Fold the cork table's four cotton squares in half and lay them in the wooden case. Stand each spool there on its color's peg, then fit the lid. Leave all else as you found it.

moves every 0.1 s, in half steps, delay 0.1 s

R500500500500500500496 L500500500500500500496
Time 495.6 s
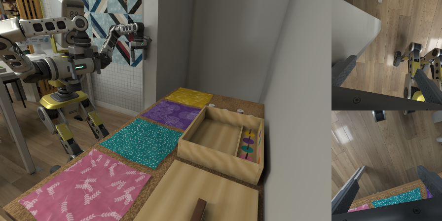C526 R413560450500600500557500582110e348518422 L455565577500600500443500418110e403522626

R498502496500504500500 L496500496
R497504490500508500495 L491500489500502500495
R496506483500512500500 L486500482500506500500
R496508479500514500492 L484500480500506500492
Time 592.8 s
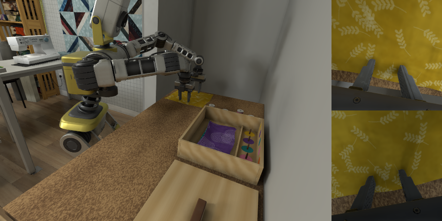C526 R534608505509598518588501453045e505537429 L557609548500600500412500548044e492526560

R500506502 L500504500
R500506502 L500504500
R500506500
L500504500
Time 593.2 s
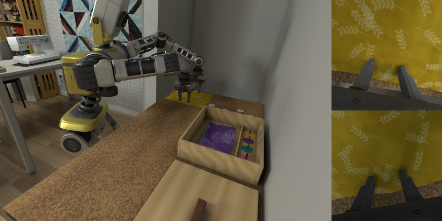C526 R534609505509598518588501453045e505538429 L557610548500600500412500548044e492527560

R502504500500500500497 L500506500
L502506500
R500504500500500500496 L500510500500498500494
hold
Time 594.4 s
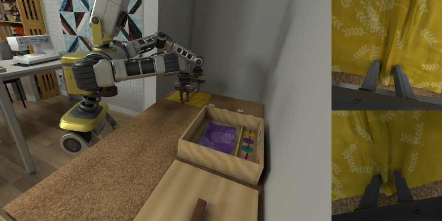C526 R535609505510598519588500452022e505538429 L558610548501600500412500547022e492527560

R500508500500500500494 L500508500500502500494
hold
R500506500500500500494 L500510502500500502495
hold
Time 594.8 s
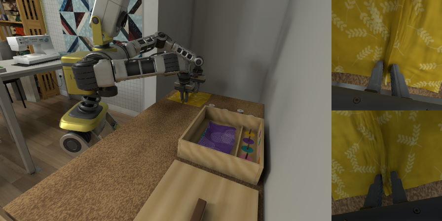C526 R534609505510598518588500452011e505538430 L558610548501600500412500547012e492527560

R500508500500500502497 L500508502500500500496
hold
R502508500500500500495 L500508502500500500495
hold
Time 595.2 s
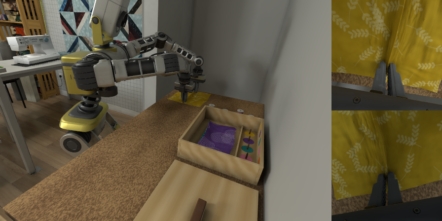C526 R534609505510598519588500452002e505538430 L558610548501600500412501547002e492527560

hold
R500506498
hold
hold
R502500498498500502500 L500500500
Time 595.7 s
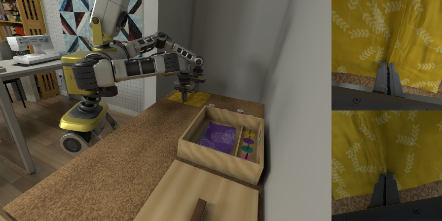C526 R534609505510598519588500452002e505538429 L558610548501600500412501547002e492527560

R504492498 L500490500500502502500
R504482496498500500500 L502478498e498500504
R505472494 L504470498e495500506
R505468494 L504470496502498500500e495502506
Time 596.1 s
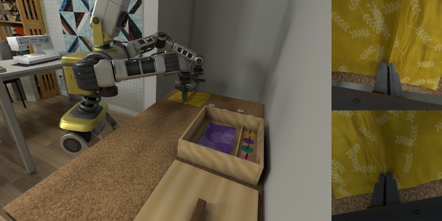C526 R535608505510598518588500453002e505537430 L558608548500600500412500548002e492527560

R505464493 L505466494e498500504
R507460491500498502500 L505462493e500500502
R510458487 L509456491500498500500e500500500
R514454485500498500500 L510454487e502502498
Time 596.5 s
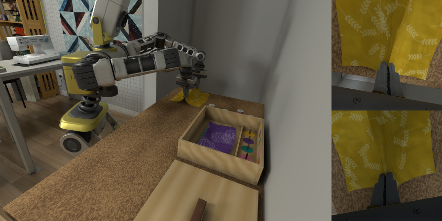C526 R536600503509598518588500453002e505533428 L559600546500600500412499547002e491527561

R512454483500496500500 L510454485500498500500e502498496
R514452480 L510454483500496500500
R515454478498498500500 L510454479500496500500
R517456474498496500500 L511454475
